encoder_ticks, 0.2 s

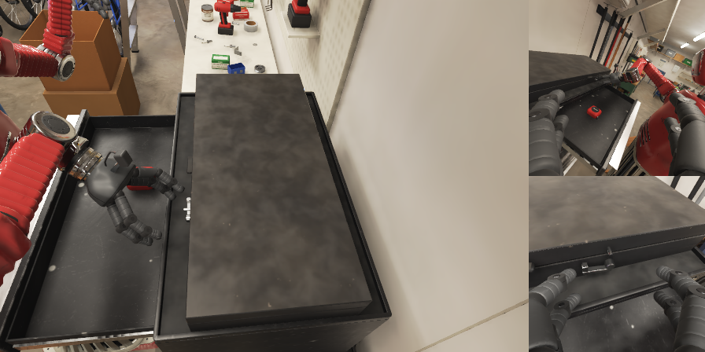R joints 110 35 -104 134 -126 103 21, 483 -166 143, 74 -28 -60, -29 -95 9, 101, tips 18 -59 146, 18 58 146, -18 58 146, -18 -58 146. L joints 2 51 62 122 -38 92 -88, 250 361 329, 34 -94 -10, -85 -35 39, 126, tips 18 74 147, 18 -74 147, -18 -74 147, -18 74 147. Torso joints 736. Camera 607 -525 684, 13 63 -77, 99 -11 7
3301,2442,862,3575,611,3215,2285,101,18,-59,146,18,58,146,-18,58,146,-18,-58,146,2076,2623,2751,3439,1614,3089,1046,126,18,74,147,18,-74,147,-18,-74,147,-18,74,147,736

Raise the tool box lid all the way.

3328,2366,798,3567,568,3202,2341,100,18,-58,146,18,58,147,-18,58,146,-18,-58,147,2076,2624,2750,3439,1614,3088,1046,126,18,74,147,18,-74,147,-18,-74,147,-18,74,147,736
